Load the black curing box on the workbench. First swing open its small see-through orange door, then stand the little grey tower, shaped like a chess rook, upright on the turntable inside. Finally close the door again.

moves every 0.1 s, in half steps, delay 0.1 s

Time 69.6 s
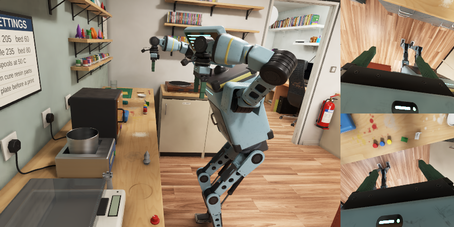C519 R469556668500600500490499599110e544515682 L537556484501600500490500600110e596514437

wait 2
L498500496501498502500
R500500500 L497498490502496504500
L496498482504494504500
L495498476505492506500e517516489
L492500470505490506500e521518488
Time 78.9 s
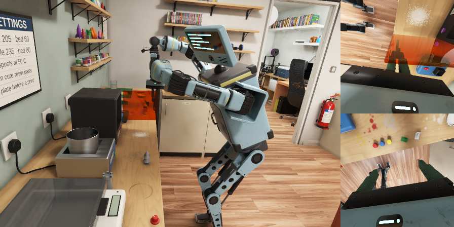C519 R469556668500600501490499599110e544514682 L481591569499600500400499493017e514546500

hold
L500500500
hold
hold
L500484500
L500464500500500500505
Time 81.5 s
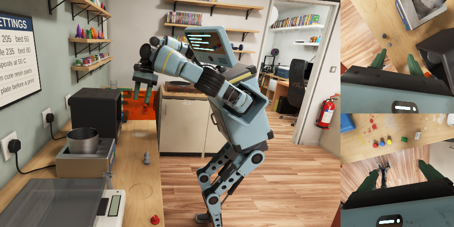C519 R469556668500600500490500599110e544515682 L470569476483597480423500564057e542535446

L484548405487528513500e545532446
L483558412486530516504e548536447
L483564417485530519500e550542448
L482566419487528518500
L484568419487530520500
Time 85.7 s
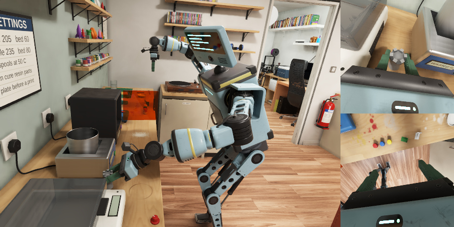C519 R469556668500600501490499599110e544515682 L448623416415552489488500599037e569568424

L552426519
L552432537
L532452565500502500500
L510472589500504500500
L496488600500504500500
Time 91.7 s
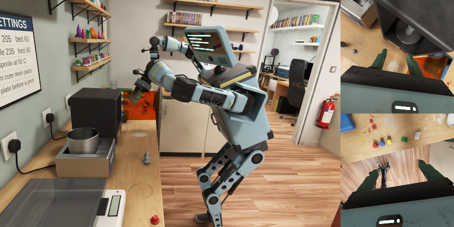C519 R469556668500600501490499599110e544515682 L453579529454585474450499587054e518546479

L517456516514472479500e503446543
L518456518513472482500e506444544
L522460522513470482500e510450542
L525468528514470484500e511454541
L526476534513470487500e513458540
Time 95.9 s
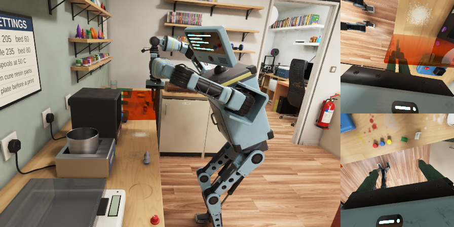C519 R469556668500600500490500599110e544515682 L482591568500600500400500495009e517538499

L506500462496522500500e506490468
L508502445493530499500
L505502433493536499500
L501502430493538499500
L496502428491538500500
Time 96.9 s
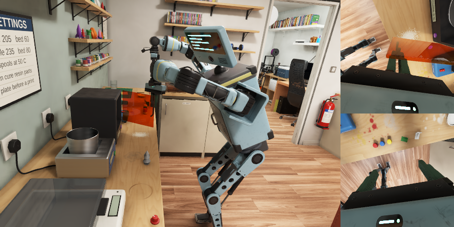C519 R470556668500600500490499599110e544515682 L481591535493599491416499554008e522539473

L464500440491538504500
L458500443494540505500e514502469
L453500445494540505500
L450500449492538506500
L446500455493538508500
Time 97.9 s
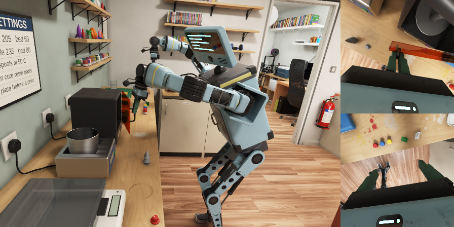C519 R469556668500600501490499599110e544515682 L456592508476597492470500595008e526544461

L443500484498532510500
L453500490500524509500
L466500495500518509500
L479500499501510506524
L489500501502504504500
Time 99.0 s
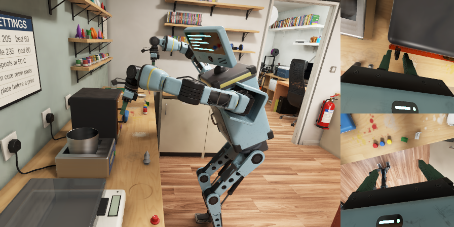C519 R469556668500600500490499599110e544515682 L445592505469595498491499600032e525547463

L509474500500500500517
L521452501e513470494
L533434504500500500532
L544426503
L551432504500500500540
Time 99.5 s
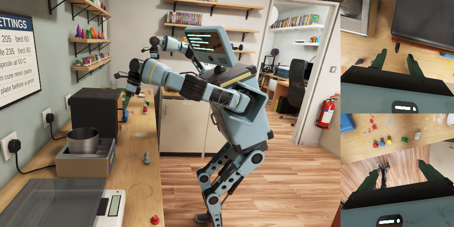C519 R469556668500600500490499599110e544515682 L450580506469595498491499600070e529539460

L548440503
L541456502499500498518
L528470502
L517482503
L507492501
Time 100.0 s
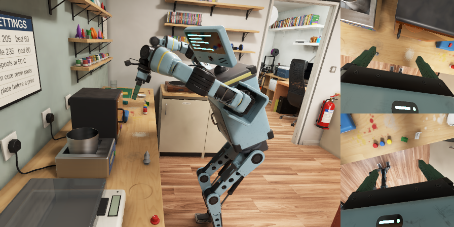C519 R469556668500600500490500599110e544515682 L461567506469595497491500600110e533534457

hold
hold
hold
hold
hold
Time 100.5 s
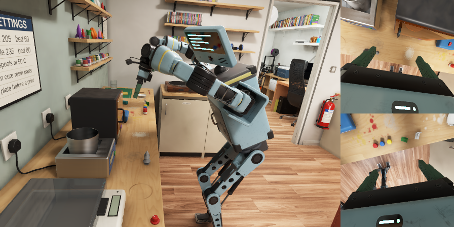C519 R469556668500600500490499599110e544515682 L461567506469595497491500600110e533534457

hold
hold
hold
hold
hold
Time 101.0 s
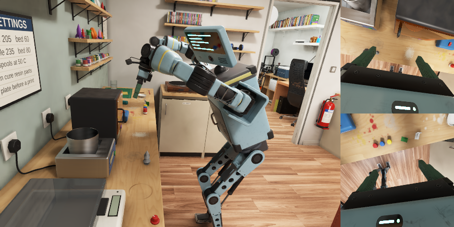C519 R469556668500600500490499599110e544515682 L461567506469595497491500600110e533534457

done
